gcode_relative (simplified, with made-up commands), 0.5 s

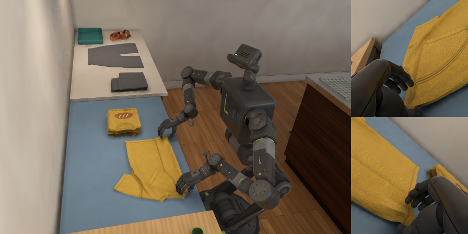R 364 -222 29, 24 -1 -97, 97 0 24, 39, tips 15 20 125, 21 74 126, 4 74 125, -12 74 122, -27 76 109. L 365 212 28, 24 1 -97, -97 0 -24, 39, tips 15 -20 125, 21 -73 125, 4 -74 125, -12 -74 122, -28 -76 110. Base. Camera 730 1217 1153, -23 -80 -55, -97 24 6

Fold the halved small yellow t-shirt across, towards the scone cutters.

T1 G91 G1 X1.0 Y-1.5 Z32.9 A0.3 B2.6 C0.0 S39.2
T2 G91 G1 X1.4 Y-3.0 Z31.3 A-0.1 B2.5 C0.0 S39.0
